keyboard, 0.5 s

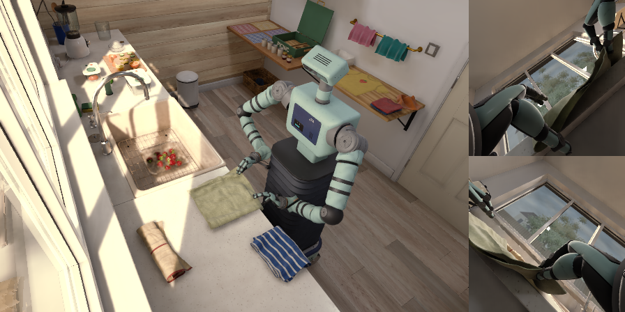R 88 1124 1118, -61 52 -60, -38 -85 -36, 0, tips 13 34 106, 19 44 106, 6 43 107. L 171 1156 957, -94 24 -24, 24 97 6, 80, tips 12 7 104, 18 -86 105, 3 -86 105. Base. Camera 2063, 4 67 74, 100 -6 0

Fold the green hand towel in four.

L> a11 r5 x6 thumb 0 -5 0 index 0 2 0 middle 0 2 0
